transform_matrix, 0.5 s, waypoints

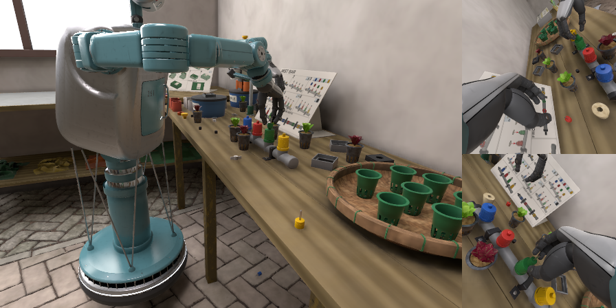R 583 -76 879, 0 0 -100, 68 73 0, 24, tips 15 27 124, 24 66 125, 6 66 126. L 584 221 920, 0 0 -100, -80 61 0, 32, tips 15 -24 124, 23 -70 125, 7 -70 125. Base. Camera 585 -961 1078, -14 93 -34, 99 15 1
right matrix: -0.729 0.685 -0.002 0.583 0.685 0.729 0.002 -0.076 0.003 0.000 -1.000 0.879; gripper: 0.024; thumb: 0.015 0.027 0.124; index: 0.024 0.066 0.125; middle: 0.006 0.066 0.126
left matrix: -0.606 -0.795 -0.001 0.584 -0.795 0.606 -0.002 0.221 0.002 0.000 -1.000 0.920; gripper: 0.032; thumb: 0.015 -0.024 0.124; index: 0.023 -0.070 0.125; middle: 0.007 -0.070 0.125
base: 0.000 0.000 0.000

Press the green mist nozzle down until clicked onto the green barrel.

right matrix: -0.729 0.685 -0.002 0.584 0.685 0.729 0.002 -0.074 0.003 0.000 -1.000 0.868; index: 0.024 0.067 0.125
left matrix: -0.606 -0.795 -0.001 0.584 -0.795 0.606 -0.002 0.221 0.003 0.000 -1.000 0.919; gripper: 0.031; thumb: 0.015 -0.023 0.124
